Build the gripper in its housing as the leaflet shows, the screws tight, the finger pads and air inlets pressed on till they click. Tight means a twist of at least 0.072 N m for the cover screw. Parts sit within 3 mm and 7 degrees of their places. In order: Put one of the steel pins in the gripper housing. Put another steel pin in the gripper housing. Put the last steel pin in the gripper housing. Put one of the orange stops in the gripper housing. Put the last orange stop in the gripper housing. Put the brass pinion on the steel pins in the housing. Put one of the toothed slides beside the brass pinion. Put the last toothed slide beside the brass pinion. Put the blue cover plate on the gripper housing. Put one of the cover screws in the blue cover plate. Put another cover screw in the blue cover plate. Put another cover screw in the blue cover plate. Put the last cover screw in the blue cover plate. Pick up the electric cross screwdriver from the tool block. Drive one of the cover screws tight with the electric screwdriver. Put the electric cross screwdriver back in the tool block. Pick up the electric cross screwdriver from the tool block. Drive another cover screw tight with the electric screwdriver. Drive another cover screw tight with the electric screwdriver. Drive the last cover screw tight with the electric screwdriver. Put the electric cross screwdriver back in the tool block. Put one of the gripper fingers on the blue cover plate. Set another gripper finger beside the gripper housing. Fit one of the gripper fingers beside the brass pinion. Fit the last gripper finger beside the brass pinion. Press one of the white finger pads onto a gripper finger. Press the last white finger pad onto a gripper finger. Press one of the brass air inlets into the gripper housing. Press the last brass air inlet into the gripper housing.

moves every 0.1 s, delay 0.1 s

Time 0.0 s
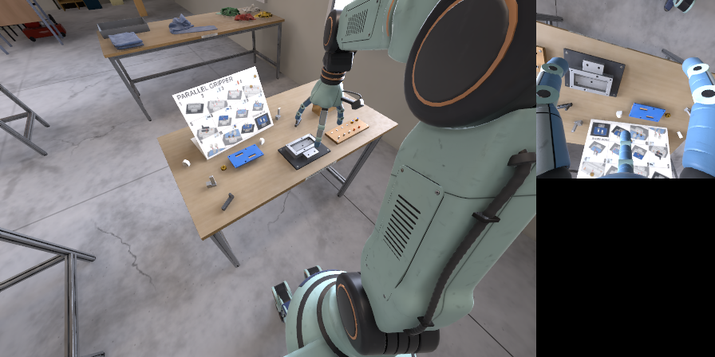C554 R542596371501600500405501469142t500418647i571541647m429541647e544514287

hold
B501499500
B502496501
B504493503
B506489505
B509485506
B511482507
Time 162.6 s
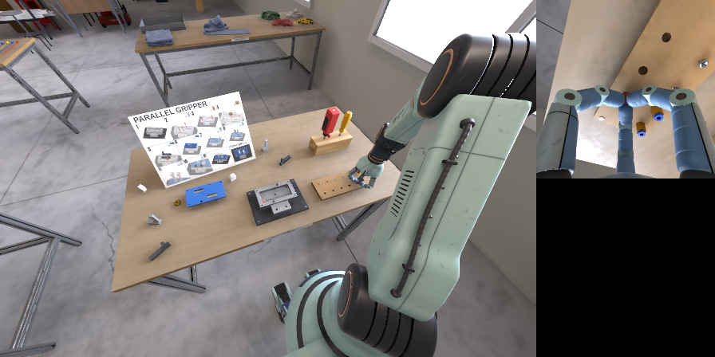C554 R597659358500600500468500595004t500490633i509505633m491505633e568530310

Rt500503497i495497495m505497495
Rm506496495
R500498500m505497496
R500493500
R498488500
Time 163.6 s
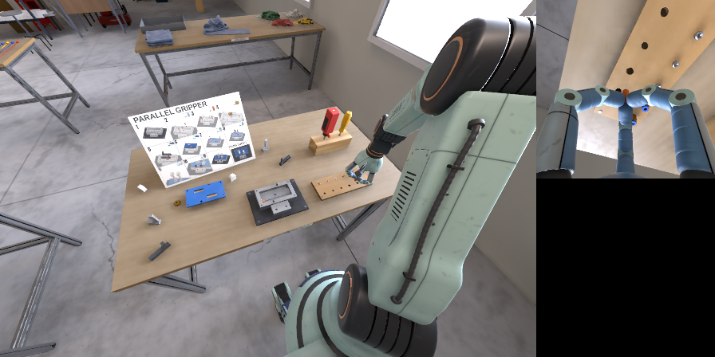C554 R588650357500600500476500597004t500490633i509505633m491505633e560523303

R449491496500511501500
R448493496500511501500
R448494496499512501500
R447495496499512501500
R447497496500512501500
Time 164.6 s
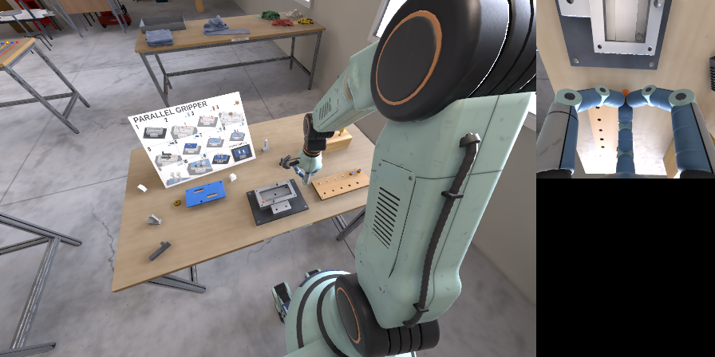C554 R530645353501600500520500598004t500490633i509505633m491505633e537518295

R469507498500507501500
R485509499
R495508500500501501500
hold
hold
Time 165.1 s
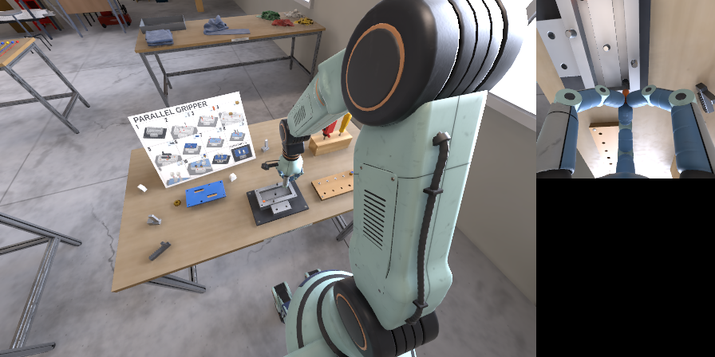C554 R519648352500600499528501596004t500490633i509505633m491505633e534520298

hold
R501505500
R501509499501500501500
R501512500
R500512500
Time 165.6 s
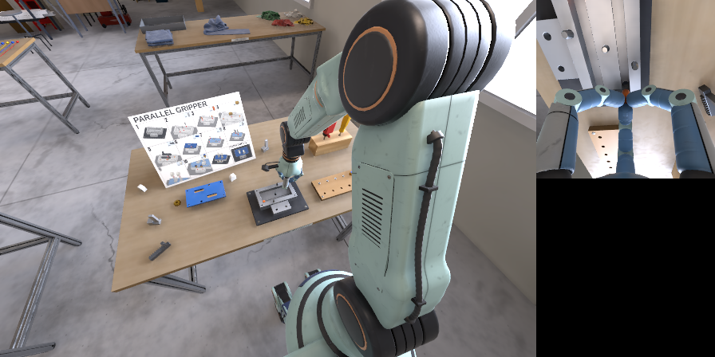C554 R519650352499600500528500596004t500490633i509505633m491505633e534521299

R500510500
R500507499
R500505500
R500504500
hold
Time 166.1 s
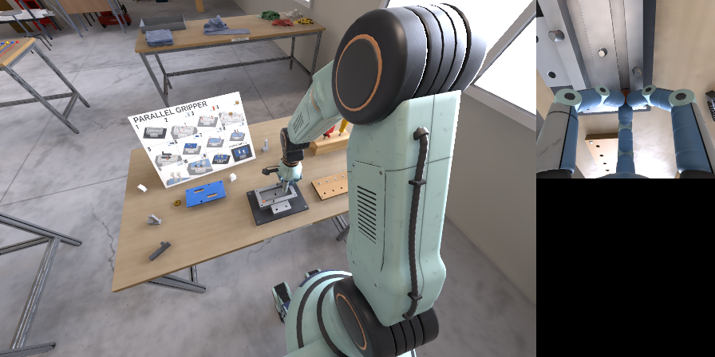C554 R519655352499600500528500596004t500490633i509505633m491505633e533523302

hold
hold
R500500500500500499500t500502499i497498498m503499498
Rt500501500i499500500m501500500
Rt500498500i502501500m498501500
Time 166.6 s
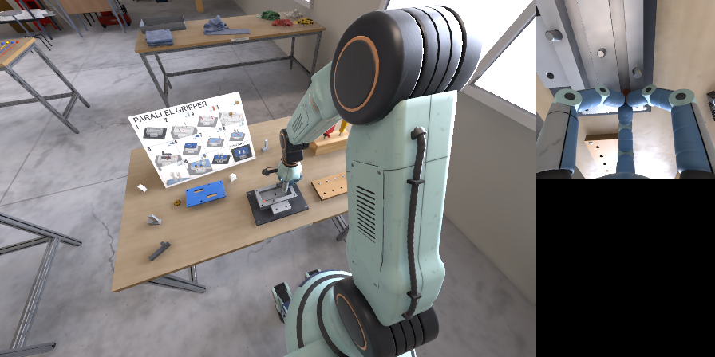C554 R519656352500600500528500596004t500490633i509505633m492505633e533524302

Rt500495500i504502500m496502500
Rt500489500i510505500m490506500
Rt500485501i513507500m486508500
hold
Rt500494500m493504500
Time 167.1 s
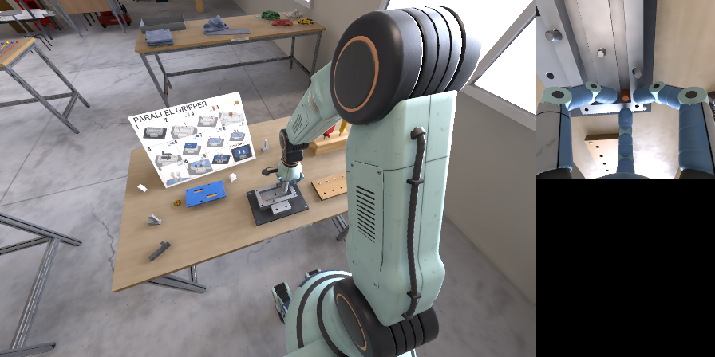C554 R519656352500600500528500596032t500475633i520511633m479512633e533524302

Rt500498499
Ri501501500
hold
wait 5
R500496500
R500490500
